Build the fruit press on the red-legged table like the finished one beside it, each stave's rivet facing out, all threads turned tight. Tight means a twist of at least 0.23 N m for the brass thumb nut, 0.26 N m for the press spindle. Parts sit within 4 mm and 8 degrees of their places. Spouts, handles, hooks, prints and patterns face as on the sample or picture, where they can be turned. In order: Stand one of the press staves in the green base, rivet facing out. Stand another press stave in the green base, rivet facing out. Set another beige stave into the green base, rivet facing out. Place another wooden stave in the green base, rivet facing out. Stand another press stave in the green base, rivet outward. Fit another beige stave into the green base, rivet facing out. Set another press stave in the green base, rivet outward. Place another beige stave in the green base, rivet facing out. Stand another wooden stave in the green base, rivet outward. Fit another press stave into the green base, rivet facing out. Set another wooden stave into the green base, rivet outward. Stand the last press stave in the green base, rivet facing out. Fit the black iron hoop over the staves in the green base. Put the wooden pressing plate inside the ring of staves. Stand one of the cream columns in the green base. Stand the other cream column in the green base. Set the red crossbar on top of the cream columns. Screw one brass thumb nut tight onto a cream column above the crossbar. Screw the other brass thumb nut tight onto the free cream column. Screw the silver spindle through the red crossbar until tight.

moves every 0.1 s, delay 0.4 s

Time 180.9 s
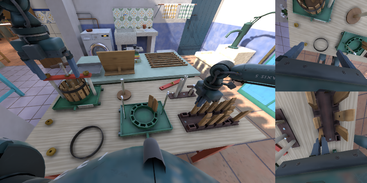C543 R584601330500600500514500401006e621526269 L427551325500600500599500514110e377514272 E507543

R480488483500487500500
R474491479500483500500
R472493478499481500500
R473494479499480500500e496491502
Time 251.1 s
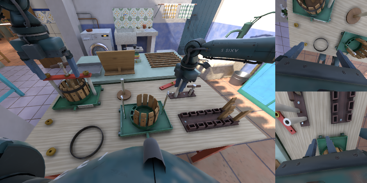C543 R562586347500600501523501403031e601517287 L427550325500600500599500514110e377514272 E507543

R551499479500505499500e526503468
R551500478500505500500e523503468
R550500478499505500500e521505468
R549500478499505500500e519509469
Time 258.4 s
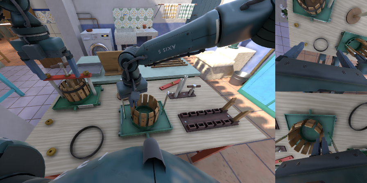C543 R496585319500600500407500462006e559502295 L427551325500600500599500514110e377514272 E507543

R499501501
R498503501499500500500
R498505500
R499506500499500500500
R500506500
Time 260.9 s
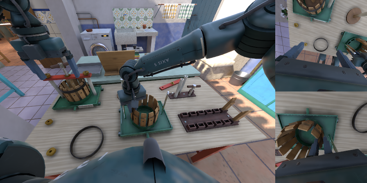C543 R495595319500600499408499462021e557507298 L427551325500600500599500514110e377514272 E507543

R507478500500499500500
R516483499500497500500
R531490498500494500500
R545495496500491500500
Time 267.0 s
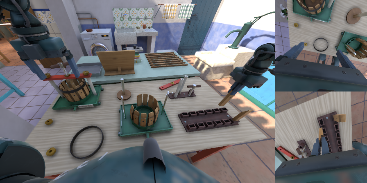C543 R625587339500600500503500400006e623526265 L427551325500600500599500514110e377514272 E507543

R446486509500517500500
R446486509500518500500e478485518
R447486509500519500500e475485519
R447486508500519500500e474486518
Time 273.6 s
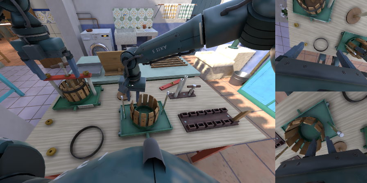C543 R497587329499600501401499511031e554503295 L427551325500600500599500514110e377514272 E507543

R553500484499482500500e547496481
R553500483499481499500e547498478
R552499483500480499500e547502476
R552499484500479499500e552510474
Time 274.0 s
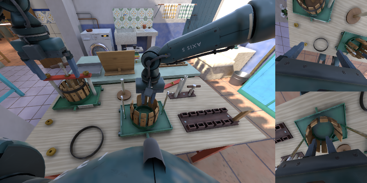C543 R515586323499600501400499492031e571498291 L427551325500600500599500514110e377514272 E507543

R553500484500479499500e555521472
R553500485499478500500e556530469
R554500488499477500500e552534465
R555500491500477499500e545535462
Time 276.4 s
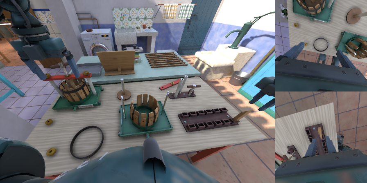C543 R640588316499600500513500401031e632530243 L427551325500600500599500514110e377514272 E507543

hold
hold
hold
R498509500
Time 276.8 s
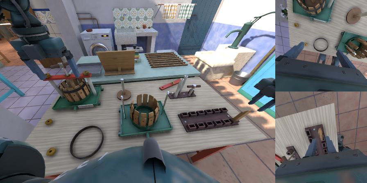C543 R641590317500600500514500401031e632530243 L427551325500600500599500514110e377514272 E507543

R497519500e501509500
R498525499
R499524500
R499517500
R500509500
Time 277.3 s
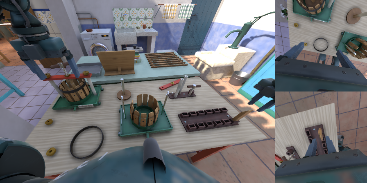C543 R640591317500600500514500401031e632530244 L427551325500600500599500514110e377514272 E507543

R500503500
hold
R500500500500500500469
R500500500
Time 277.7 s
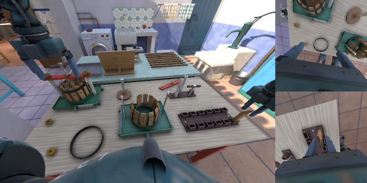C543 R640600317500600500514500401031e632533244 L427550325500600500599500514110e377514272 E507543

hold
hold
hold
hold
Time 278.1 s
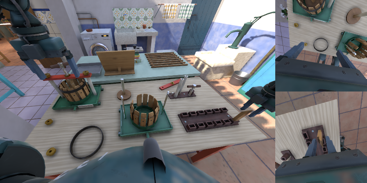C543 R640601317500600500514500401027e632533244 L427550325500600500599500514110e377514272 E507543

R500498499
R500488499
R499476500
R491471503500499500500
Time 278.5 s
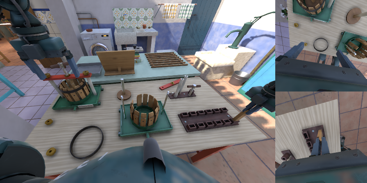C543 R640601317500600500514500401006e632534244 L427551325500600500599500514110e377514272 E507543

R480472507500498500500
R466476513500496500500
R456480517500494500500
R451484519500493500500e491485523
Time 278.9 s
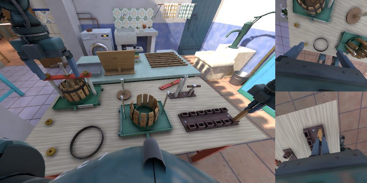C543 R640598317500600500514500401006e632533244 L427550325500600500599500514110e377514272 E507543

R450486519500493500500
R450486519500492500500
R449487519500492501500
R450487519500492501500
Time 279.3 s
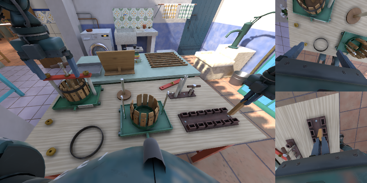C543 R627586322500600500519500402006e631529248 L427550325500600500599500514110e377514272 E507543

R450487519500492501500
R450487519500491500500e477485530
R449487518500491500500
R449486516500491500500
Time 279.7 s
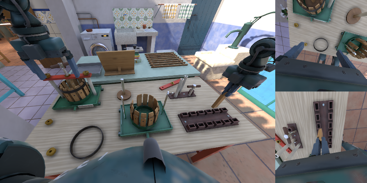C543 R606580330500600500530500405006e626523259 L427551325500600500599500514110e377514272 E507543

R448486512500490501500
R448486508500490501500
R447486504501491501500
R447486500500491500500e472487518
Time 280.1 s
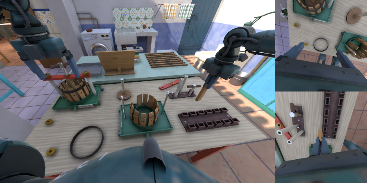C543 R584574338500600500542500409006e616518272 L427551325500600500599500514110e377514272 E507543

R447486497500491500500e471486516
R447486495500491501500e470488515
R447487494500491501500
R447486494500492500500
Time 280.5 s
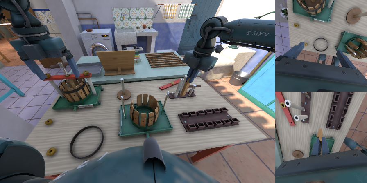C543 R562568342500600500554500416006e605514282 L427551325500600500599500514110e377514272 E507543

R447486493500492500500
R447487493500492500500
R447487494500493501500
R448489494500493501500
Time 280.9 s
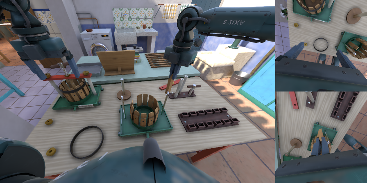C543 R540562341500600500565500424006e592509289 L427551325500600500599500514110e377514272 E507543

R451493495500494500500e460495505
R460500496500495500500
R471506496
R483511498500498501500
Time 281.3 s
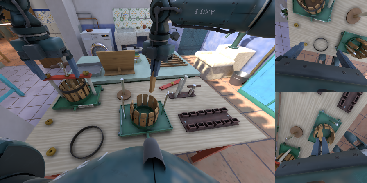C543 R517556339500600500573500432006e576506294 L427551325500600500599500514110e377514272 E507543

R491513499500498501500
R496511499
R499507500
R500504500
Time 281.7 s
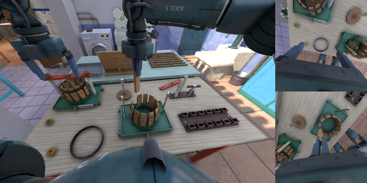C543 R500556337500600500578499437006e562506297 L427551325500600500599500514110e377514272 E507543

hold
hold
hold
R500510500
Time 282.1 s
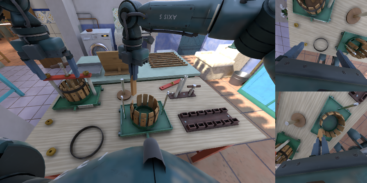C543 R497560337500600500579500439006e560508298 L427551325500600500599500514110e377514272 E507543

R500522499501500500500
R499534499
R499539499
R500542499501499501500
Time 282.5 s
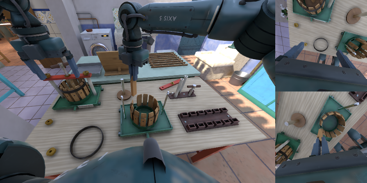C543 R497561337500600500579500439006e560508298 L427551325500600500599500514110e377514272 E507543

R500538499e502514505
R500528500
R499517500
R499509500
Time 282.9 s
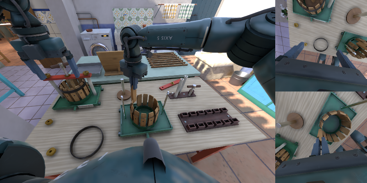C543 R497574336500600500579500438006e561513300 L427551325500600500599500514110e377514272 E507543

R500504500
hold
hold
hold
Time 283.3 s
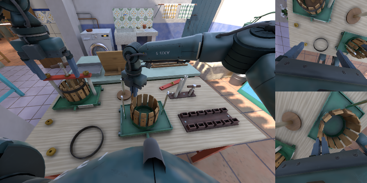C543 R497587336499600501579502439006e562518302 L427551325500600500599500514110e377514272 E507543

R500501500
R500502500
R500504500
R500505500
R500505500
R500505499
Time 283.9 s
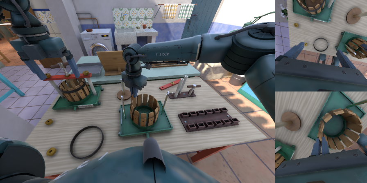C543 R497587336499600501579502439006e562519302 L427551325500600500599500514110e377514272 E507543

R500506499
R500506500
R499507500
R499506500
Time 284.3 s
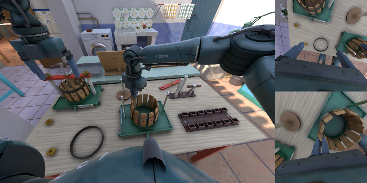C543 R497589336499600501579502439006e562520302 L427551325500600500599500514110e377514272 E507543

R499506499
R499506499
R499506499
R499506500
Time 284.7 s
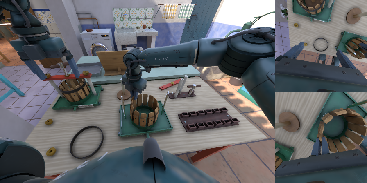C543 R497592336500600502579501439006e562521302 L427551325500600500599500514110e377514272 E507543

R499506500
hold
hold
hold
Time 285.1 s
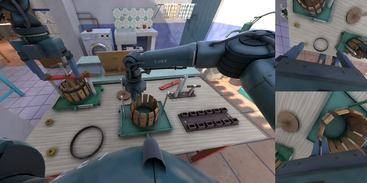C543 R497594336500600502579501439006e561522303 L427551325500600500599500514110e377514272 E507543

R499500499500501501525
hold
hold
hold
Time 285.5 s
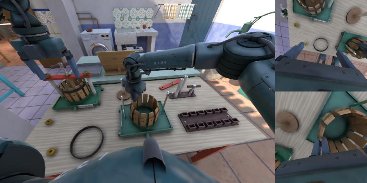C543 R497595336500600502579501439006e561523303 L427551325500600500599500514110e377514272 E507543

hold
hold
R501495501 L502505498500499500485
R501483501 L506515495500498500500
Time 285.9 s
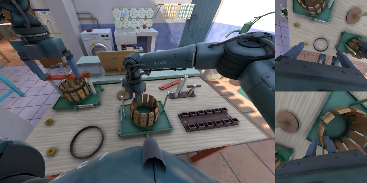C543 R497595336499600502579502439031e561523303 L427551325500600500599500514110e377514272 E507543

R502471500500501500503 L510527491500495500460
R506463499500504500500 L514537487500492500462
R513462498500507500505 L517544485500490500460
R524466497500510499500e520477489 L518546484501489500460
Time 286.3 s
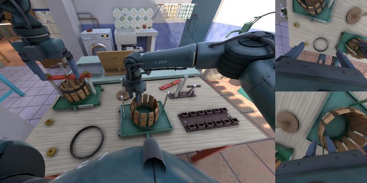C543 R497594336499600502579502439031e562523303 L428552324500600500599500515102e377514272 E507543

R535474495500512499509 L518546484501488500460e499516507
R544481493500514500500 L518546484501487500468e500517510
R549486492499516500503 L519546484500487500500e502515513
R552489492499517499500 L519546484500487500500
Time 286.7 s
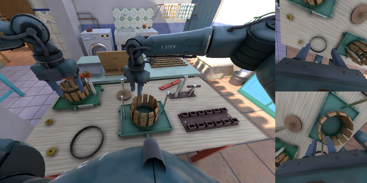C543 R501579336499600502574502433036e565516301 L434569319500600499596500527065e376518273 E507543

R552491492499517499500 L518546485501488499500e506513516
R552491491499518500500 L517544485501489499500e507514517
R551491491500519500500 L515541486500491500500
R552491491500518499500 L513536489500492500500e509515518
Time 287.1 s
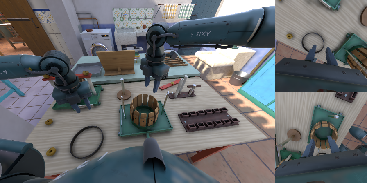C543 R517571333499600502561502421044e580508294 L441586313499600500591501542033e376525277 E507543

R552491492499518499500 L510529492500494500500e507518514
R551491492499518499500 L505521495e503512508
R552491491499517499500 L502514498501499500500
R552490491500516500500 L501509499
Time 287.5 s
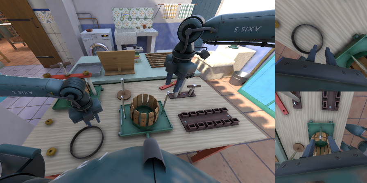C543 R541567328499600502534502406044e598507284 L449607306499600500582501557029e379529285 E507543

R551491492500516500500e524506469 L500505500
R550492492500514499500e520506471 L500502501
R544494492499511499500e517507475 L500501500
R534497494499508499500
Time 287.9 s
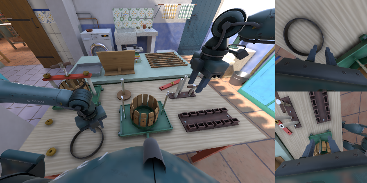C543 R563564324500600500509500400044e612508271 L451616304500600500579500561029e382535289 E507543

R523500496500505500500
R513504498
R506507499500501499500
R501507500
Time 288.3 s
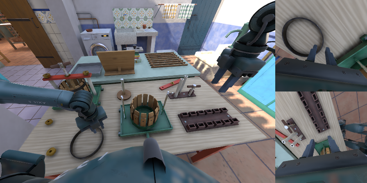C543 R583561320499600500490500400044e621511258 L451616304500600500579500561029e382536290 E507543

R500505500
R500503500
hold
hold
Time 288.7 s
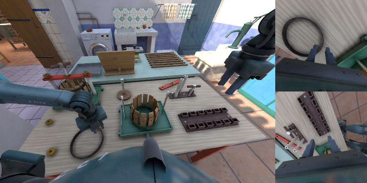C543 R588563319500600500487500401044e624513255 L451617304500600500579500561029e382536290 E507543

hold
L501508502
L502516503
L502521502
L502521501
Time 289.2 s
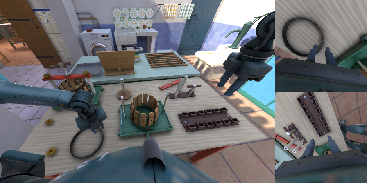C543 R588564319500600500487500401044e624514255 L451617304500600500579500561029e382536290 E507543

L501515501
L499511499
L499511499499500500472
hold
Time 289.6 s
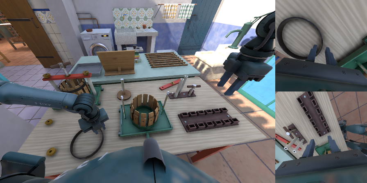C543 R588564319500600500487500401044e624514255 L452621305500600500579500561029e384538292 E507543

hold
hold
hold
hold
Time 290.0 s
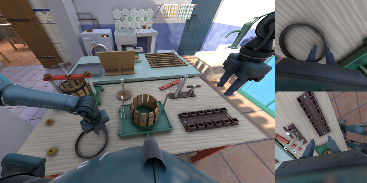C543 R588564319500600500487500401044e624514256 L452624306501600502579498561026e384539293 E507543

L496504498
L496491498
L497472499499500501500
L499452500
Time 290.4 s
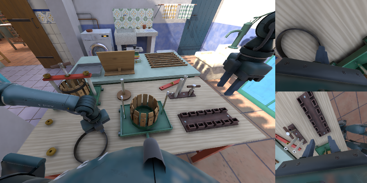C543 R588564319500600500487500401044e624514255 L453624306502600501579498561000e384539293 E507543

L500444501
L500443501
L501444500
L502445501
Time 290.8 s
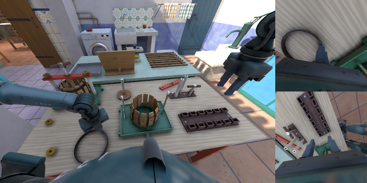C543 R588563319500600500487500401044e624514255 L452618305500600500579500561000e383537291 E507543

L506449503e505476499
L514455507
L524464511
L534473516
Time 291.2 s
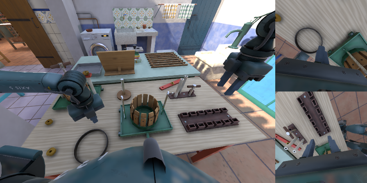C543 R588563319500600500487500401044e624514255 L452595305500600500579500561000e380529286 E507543

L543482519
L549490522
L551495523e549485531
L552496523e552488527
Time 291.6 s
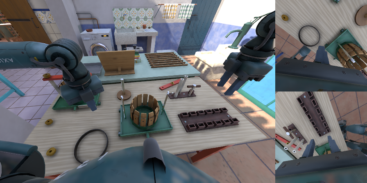C543 R588563319500600500487500401044e624514255 L456577307500600500579500561000e385520289 E507543

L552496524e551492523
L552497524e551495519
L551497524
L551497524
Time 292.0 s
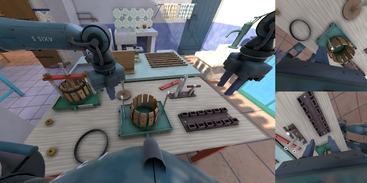C543 R588564319500600500487500401044e624514255 L477570316500600500579501561000e404512302 E507543

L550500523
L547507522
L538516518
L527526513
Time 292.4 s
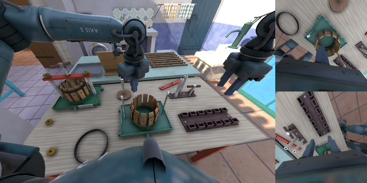C543 R588564319500600500487500401044e624514255 L500568326499600499579501561000e426509311 E507543

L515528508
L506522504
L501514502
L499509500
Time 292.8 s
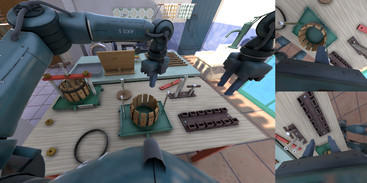C543 R588564319500600500487500401044e624514255 L519571334500600499579501561000e447513314 E507543

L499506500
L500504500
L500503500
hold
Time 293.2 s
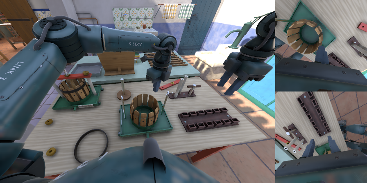C543 R588563319500600500487500401044e624514255 L524580337500600500579500561000e452518316 E507543

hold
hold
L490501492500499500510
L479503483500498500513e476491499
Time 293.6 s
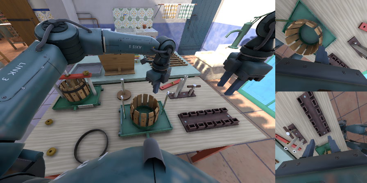C543 R588564319500600500487500401044e624514255 L523582337500600500579500561000e452519316 E507543

L468503474500497500500
L461504468500497500512
L458504465500496500500
L456504466500495500506
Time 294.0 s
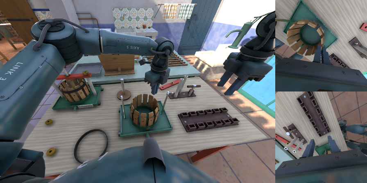C543 R588564319500600500487500401044e624514255 L522582335500600500579500561004e450519316 E507543

L454504469500495500500
L451505472499495501500
L450505476499495501500e452499481
L448505480500495500500e451502476
